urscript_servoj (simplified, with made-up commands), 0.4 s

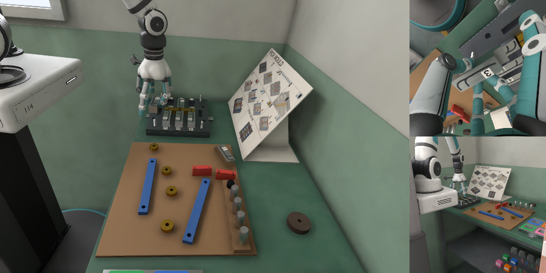R joints -34 16 128 0 35 30, 393 228 121, 0 -1 -100, 100 8 0, 26, tips 0 -20 146, 89 -29 145, 12 17 146, -12 17 146, -89 -29 145. Torso joints 707. Base. Camera 601 -517 502, -3 83 -56, 99 9 8
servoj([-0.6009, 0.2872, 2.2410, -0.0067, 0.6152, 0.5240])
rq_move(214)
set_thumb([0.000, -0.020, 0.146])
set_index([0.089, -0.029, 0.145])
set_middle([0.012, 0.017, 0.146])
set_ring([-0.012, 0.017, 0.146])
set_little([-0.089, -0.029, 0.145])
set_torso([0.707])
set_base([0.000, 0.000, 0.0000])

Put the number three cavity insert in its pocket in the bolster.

servoj([-0.7626, 0.4414, 2.0034, 0.0064, 0.6913, 0.6514])
rq_move(237)
set_thumb([0.000, 0.002, 0.132])
set_middle([0.005, -0.003, 0.134])
set_ring([-0.006, -0.001, 0.135])
